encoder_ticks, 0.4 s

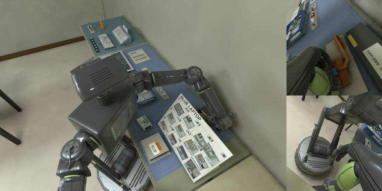R joints 98 52 -107 102 128 -90 -110, 352 -222 896, 0 0 -100, -91 41 0, 56, tips 15 11 124, 24 82 126, 6 83 125, -10 40 66, -22 39 60. L joints 95 40 -122 76 -75 100 4, 445 347 814, 0 0 -100, 88 -47 0, 15, tips 17 -26 106, 17 -69 108, 6 -43 74, -10 -40 66, -21 -39 59. Torso joints 367. Base. Camera 383 -272 1737, -33 55 -77, 87 49 -2
3167,2636,827,3211,3506,1019,798,56,15,11,124,24,82,126,6,83,125,-10,40,66,-22,39,60,3130,2500,662,2908,1191,3191,2090,15,17,-26,106,17,-69,108,6,-43,74,-10,-40,66,-21,-39,59,367,0,0,2048

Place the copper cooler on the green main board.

3167,2635,827,3210,3506,1019,798,56,15,11,124,24,83,126,6,83,126,-10,40,65,-22,39,60,3123,2498,662,2903,1189,3186,2087,9,18,-31,106,17,-65,108,6,-43,74,-10,-40,66,-21,-39,59,367,0,0,2048
